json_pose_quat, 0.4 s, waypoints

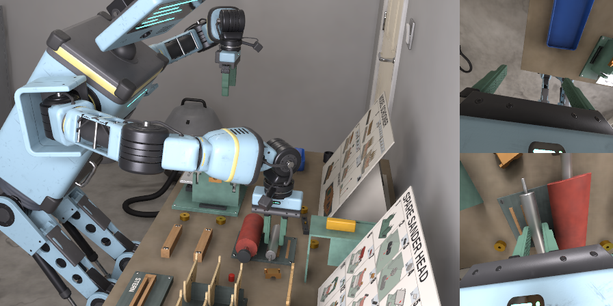R 614 -302 26, 0 1 -100, -100 0 0, 23. L 386 281 211, 0 0 -100, 0 -100 0, 110. Base. Camera 713 -1554 752, -16 91 -38, 98 19 4
{"right": {"position": [0.614, -0.302, 0.026], "rotation": [0.004, -0.707, 0.708, 0.003], "gripper": 0.023}, "left": {"position": [0.386, 0.281, 0.211], "rotation": [0.001, 1.000, 0.000, 0.001], "gripper": 0.110}, "base": [0.000, 0.000, 0.000]}

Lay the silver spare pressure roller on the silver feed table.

{"right": {"position": [0.611, -0.298, 0.065], "rotation": [0.003, -0.734, 0.679, 0.004], "gripper": 0.012}}
